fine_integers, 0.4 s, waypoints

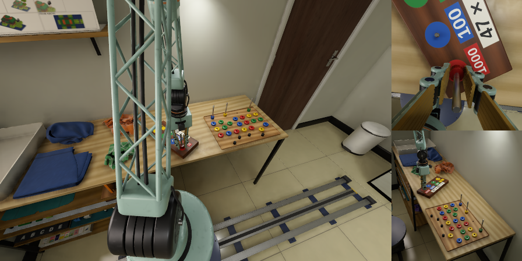R -138 -434 64, 0 0 -100, -100 3 0, 27. Base. Head -108 44. Camera -45 132 727, -22 -69 -69, -95 31 0
-13838,-43450,6430,-21924,22485,13,2723,0,0,0,-18826,7669

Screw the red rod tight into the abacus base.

-13839,-43429,6436,-20303,23963,16,0,8,3,1,-18823,7669
